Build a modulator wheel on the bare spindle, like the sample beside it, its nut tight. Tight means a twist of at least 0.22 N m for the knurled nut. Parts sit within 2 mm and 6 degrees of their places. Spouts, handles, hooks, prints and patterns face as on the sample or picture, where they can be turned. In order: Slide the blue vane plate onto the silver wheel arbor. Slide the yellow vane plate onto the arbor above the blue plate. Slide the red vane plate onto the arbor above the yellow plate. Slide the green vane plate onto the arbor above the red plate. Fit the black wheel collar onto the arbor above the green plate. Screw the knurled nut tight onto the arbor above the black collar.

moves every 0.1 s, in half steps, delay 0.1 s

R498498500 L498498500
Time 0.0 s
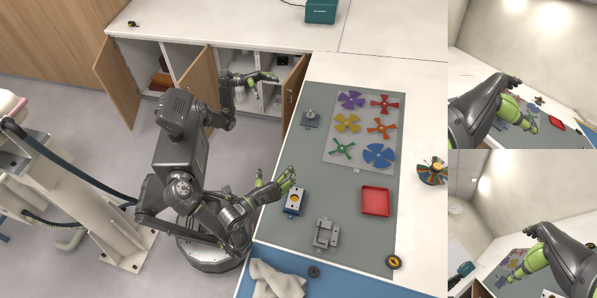C552 R506729394533522592591467475096t515488623i521606624m504606625r487607622l472604602e464803359 L509752522557525422420541455096t515512623i521394624m504394625r487393622l472396602e452826545

R498494500 L498494500
R498484500e500486500 L498484500e500486500
R498470500e498472500 L498470498e497472496
R498458498e498460500 L498458498e498460498
R498450498e502452498 L498450500e503454506
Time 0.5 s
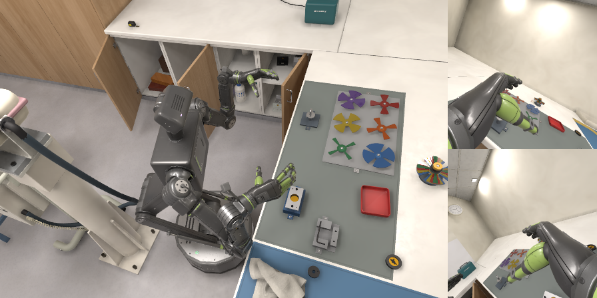C552 R506724394533522592591467475096t515488623i521606624m504606625r487607622l472604602e465799359 L509748522557525422420541455096t515512623i521394624m504394625r487393622l472396602e452823546

R498448500e504450497 L498448500e507450507
R498450500e504452497 L498450500e505454505
R498456500e502458500 L498454500e502458502
R498458500e500460500 L498458498e500460500
R496458499e500462500 L498460498e498462498
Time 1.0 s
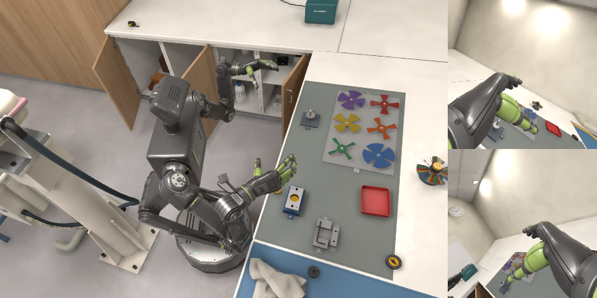C552 R506711394533522592591467475096t515488623i521606624m504606625r487607622l472604602e465786359 L509734522557525422420541455096t515512623i521394624m504394625r487393622l472396602e453810547

R496460499e498462500 L498460500e498462498
R496460501e500462500 L496458501e500460498
R498458500e500462502 L496458501e500460498
R498458500e500460502 L498458500e500460498
R496460499e498462500 L498460500e497462496
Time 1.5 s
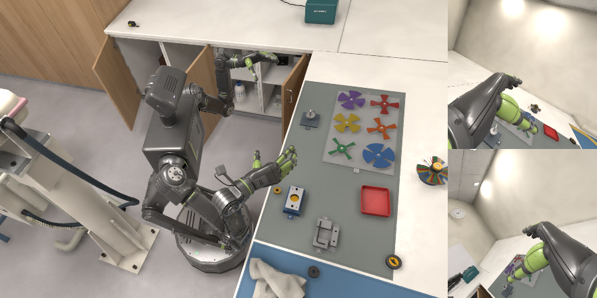C552 R506700394533522592591467475096t515488623i521606624m504606625r487607622l472604602e465775359 L509723522557525422420541455096t515512623i521394624m504394625r487393622l472396602e453799547

R496468499e494470503 L498468498e492470489
R498482500e495484505 L496482499e490482490
R498494500
hold
L498496500
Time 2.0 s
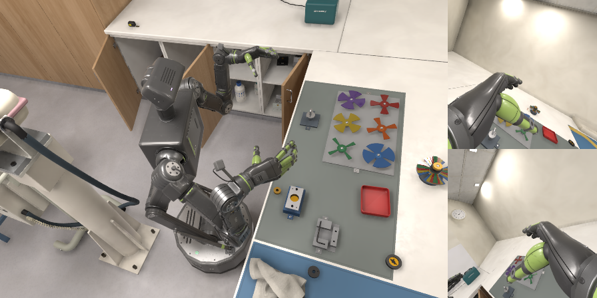C552 R506695394533522592591467475096t515488623i521606624m504606625r487607622l472604602e464769359 L509718522557525422420541455096t515512623i521394624m504394625r487393622l472396602e451792545

hold
hold
hold
L499496496502502500500
L505496491504506499500
L512494486504510499500
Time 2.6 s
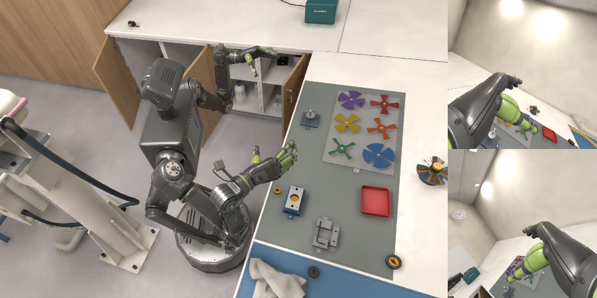C552 R506695394533522592591467475096t515488623i521606624m504606625r487607622l472604602e464769359 L510718521556526421420541457096t515512623i521394624m504394625r487393622l472396602e452792545

L519494480506512499500
L524496474510516500500
L529496467512520500500
L532496460514522500500
L535498455516524501500
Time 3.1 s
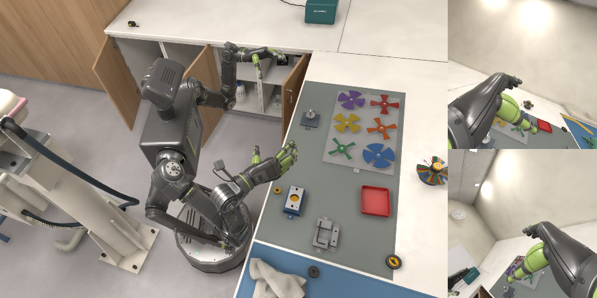C552 R506695394533522592591467475096t515488623i521606624m504606625r487607622l472604602e464769359 L516718514543533416414544473096t515512623i521394624m504394625r487393622l472396602e456788548

L538502451519526503500
L542506448519526503500
L546510447521526502500e535462512
L548518447523526502500e532456519
L548526451525526504500e530454519
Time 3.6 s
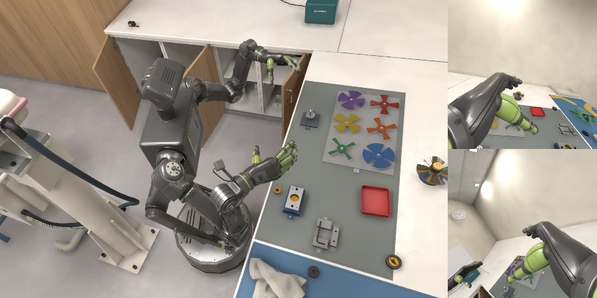C552 R506695394533522592591467475096t515488623i521606624m504606625r487607622l472604602e464769359 L528721500520550416410544504096t515512623i521394624m504394625r487393622l472396602e466779551

L547534455525522506500e529452517
L548540463525520506500e525450518
L550548475525516506500e521450519
L553554489527512505500e518448521
L553560503528510507500e516446522
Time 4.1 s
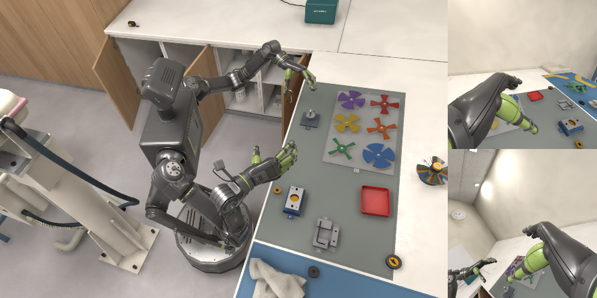C552 R506695394534522592591467475096t515488623i521606624m504606625r487607622l472604602e464769359 L543735490500572431412532534096t515512623i521394624m504394625r487393622l472396602e474762558

L552564519526506508500e512448520
L551566534526502508500e507452519
L547564549523498506500e505452519
L543560563523496506500e501456518
L540556576523492506500e499454518
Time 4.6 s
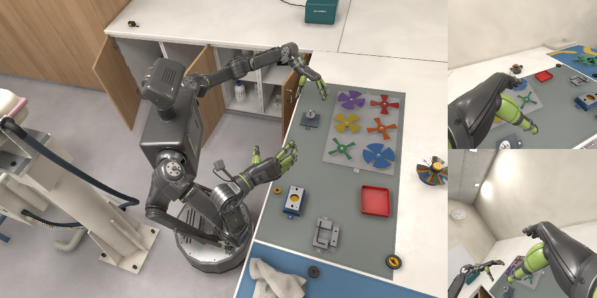C552 R506695394533522592591467475096t515488623i521606624m504606625r487607622l472604602e464769359 L556752500492585448411517542096t515512623i521394624m504394625r487393622l472396602e476751562

L533554586521490504500e495460519
L528548591519490503500e493464517
L520540592519490503500e494470513
L516532591517488503500e496472511
L509528586515488504500e494474511
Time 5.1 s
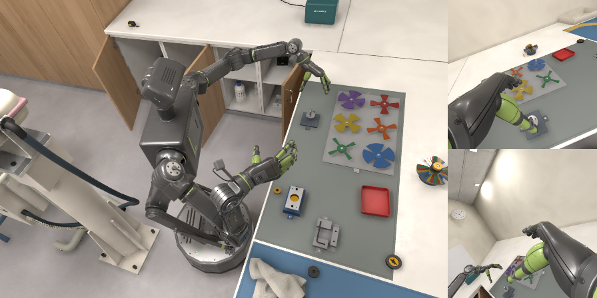C552 R506694394533522592591467475096t515488623i521606624m504606625r487607622l472604602e464769359 L565768528492593465406505535096t515512623i521394624m504394625r487393622l472396602e474739568

L506522580514490502500e493478509
L502516571512492500500e495484507
L499510555508494501500e495486505
L497506543508494501500
L497504529
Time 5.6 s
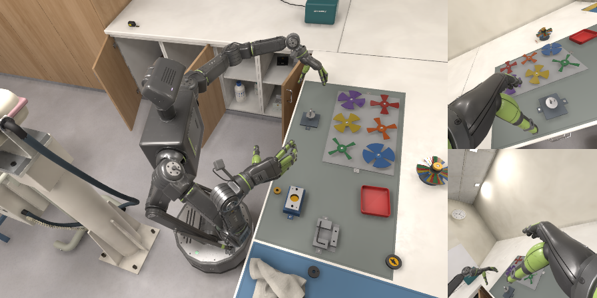C552 R506695394533522592591467475096t515488623i521606624m504606625r487607622l472604602e464769359 L566773545493596473404500528096t515512623i521394624m504394625r487393622l472396602e472735570

L496500513502498500500
hold
hold
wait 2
L497496496
L495494495
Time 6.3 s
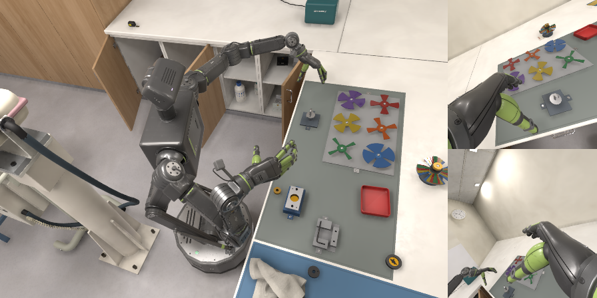C552 R506694394533522592591467475096t515488623i521606624m504606625r487607622l472604602e465769359 L566773548493597475404500527096t515512623i521394624m504394625r487393622l472396602e471735571

hold
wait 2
Lm500502500
Li498500500m500519499r500511501l500502501
Li496500500m500544485r500542494l502524507
Li495500500m502555462r502563467l506554496
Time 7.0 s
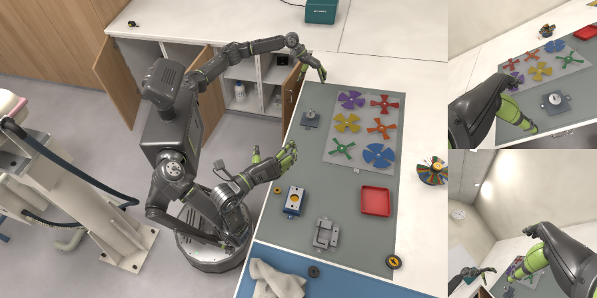C552 R506694394533522592591467475096t515488623i521606624m504606625r487607622l472604602e465769359 L566773548493597475404500527096t515512623i520394624m504407625r487401622l472398603e471735571

Lm502540457r503550448l507561468
Li498500500m502517469l505538455
Ll501511465
Lm500501494l500500486
Lm500500496r500500495l501500495
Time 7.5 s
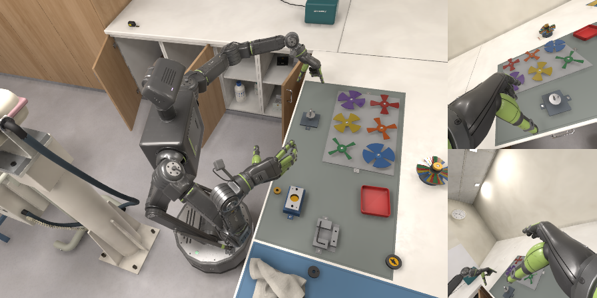C552 R506694394533522592591467475096t515488623i521606624m504606625r487607622l472604602e465769359 L566773548493597475404500527071t515512623i515395624m506456578r490460571l478462564e471735571

Ll501499497 B500502497
Lr500500498l501500498 B501507489
Lr500500499l500499499 B502514477
B503520466
B504526457
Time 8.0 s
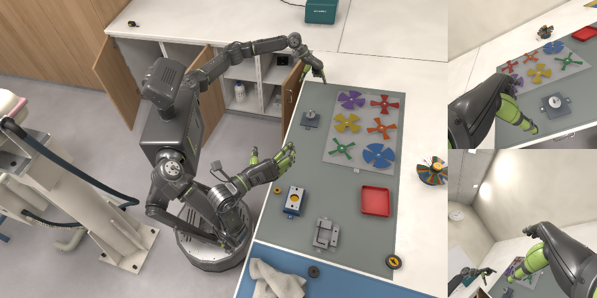C552 R504695393537522590590467471096t515488623i521606624m504606625r487607622l472604602e462769360 L569772544492597475405500530072t515512623i515394624m506456575r490460567l479462560e476735572

B505532448
B507537439
B508541433
B508544429
B508545425
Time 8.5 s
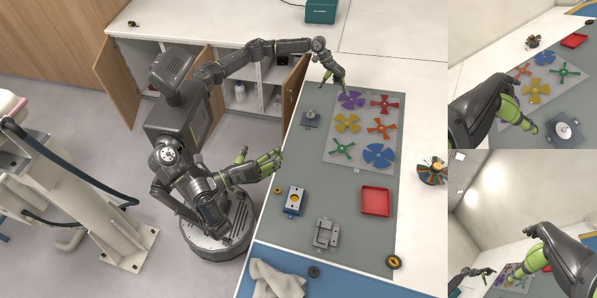C552 R495694392555522581582467453096t515488623i521606624m504606625r487607622l472604602e447769368 L590773526487597477413500550072t515512623i515394624m506456575r490460566l479461560e505735572

B509545424
R496498499 B509546423
B509545425
B508543429
B507540434
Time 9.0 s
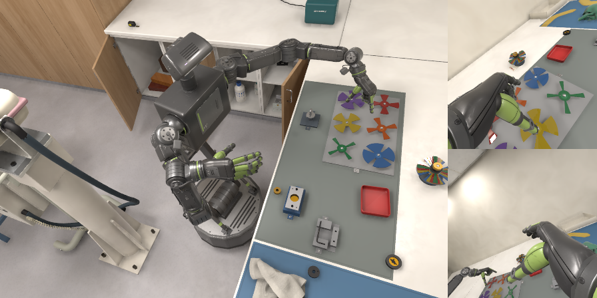C552 R482694393576522561565467432096t515488623i521606624m504606625r487607622l472604602e428769384 L612773494481596482431500573072t515512623i515394624m506456575r490460566l479461560e543735562

B506536440
B505531449
B504526457
B503520467
B502513478
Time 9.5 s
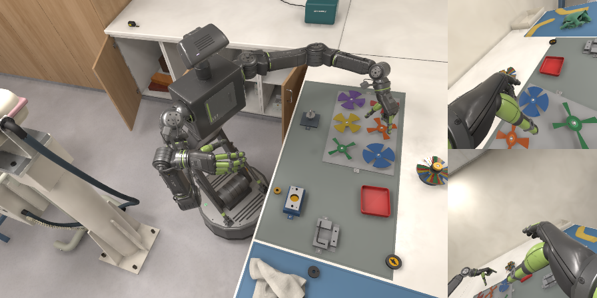C552 R473694396587522543549467419096t515488623i521606624m504606625r487607622l472604602e418769399 L622773467477596487449500586072t515512623i515394624m506456575r490460566l479461560e569735548

B501507489
hold
hold
hold
hold
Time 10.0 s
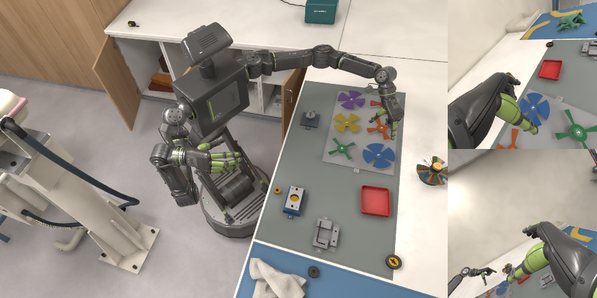C552 R471694397589522540545467417096t515488623i521606624m504606625r487607622l472604602e417769402 L623773461477597488452500588072t515512623i515394624m506456575r490460566l479461560e574735545

hold
L503524493502494498500
L505552485503486493500
L504568479505482491500
L506574477507482491500
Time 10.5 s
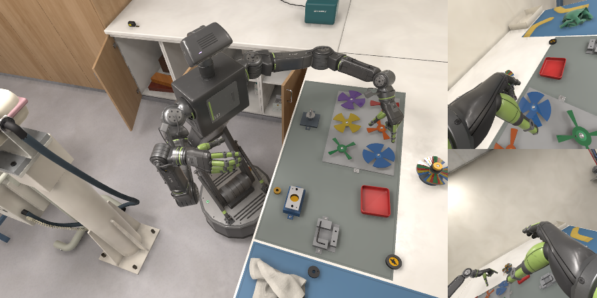C552 R471694397589522540545467417096t515488623i521606624m504606625r487607622l472604602e417769402 L624779459480597488448500585072t515512623i515394624m506456575r490460566l479461560e574737544

L506578477507482491500
L506574479507482491500
L507562483505484493500
L504546485503486493500
L501524494
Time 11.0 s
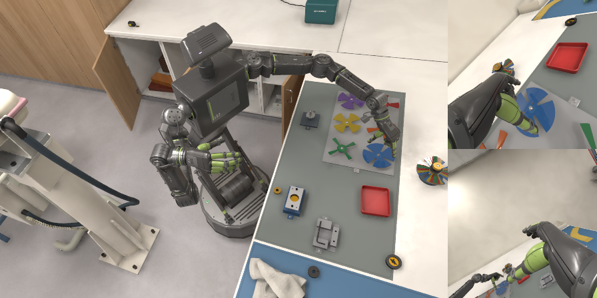C552 R471694397589522540545467417096t515488623i521606624m504606625r487607622l472604602e417769402 L627800453488599491435499576072t515512623i515394624m506456575r490460566l479461560e573743538

hold
hold
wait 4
L498498500
hold
L498496502
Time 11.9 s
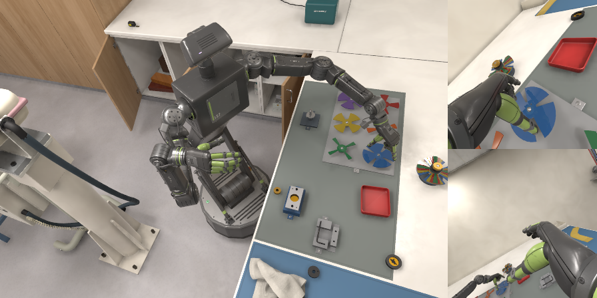C552 R471694397589522540545467417096t515488623i521606624m504606625r487607622l472604602e417769402 L627803452491599491432500573072t515512623i515394624m506456575r490460566l479461560e573745537

L498496502
R496498501
L497508505
L496528513502498500500e498502502
L497538519
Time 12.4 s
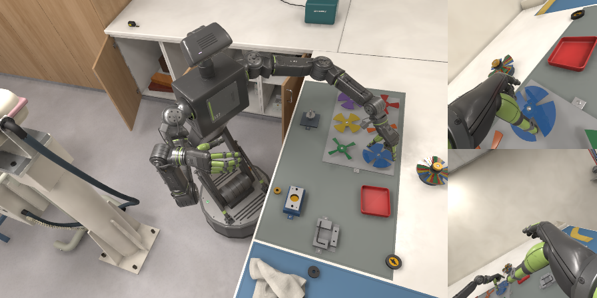C552 R471694397589522540545467417096t515488623i521606624m504606625r487607622l472604602e417769402 L627805453491599491432500573072t515512623i515394624m506456575r490460566l479461560e572745537

L498532514
L497524509
L496516503500500502500
L498506500
hold
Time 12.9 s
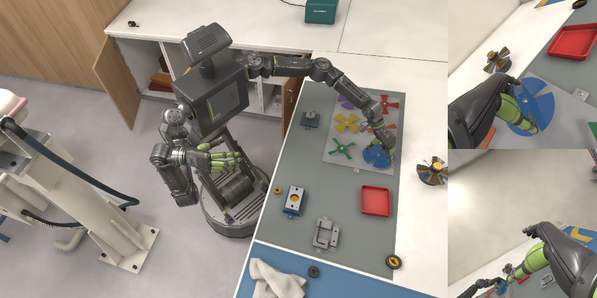C552 R471694397589522540545467417096t515488623i521606624m504606625r487607622l472604602e417769402 L628813455490599492431499573072t515512623i515394624m506456575r490460566l479461560e572747537

L496498501
hold
hold
R467498483500510500500 Lt500489501i500511501
R437498464500522500500 L496498501
R430500459500524500500 Lt500486501i500514501
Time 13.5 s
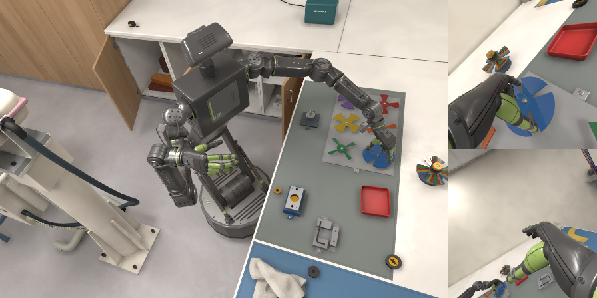C552 R467694394591522535541467415096t515488623i521606624m504606625r487607622l472604602e415768402 L628813455490599492431499573062t515506624i515402625m506456575r490460566l479461560e572747537

R441500466500520500500 Lt500488500i500513500
R466498480500512500500 Lt500487500i500513500
R489498494 Lt500488500i500512500
Lt500488500i500513500
Lt500488500i500512500
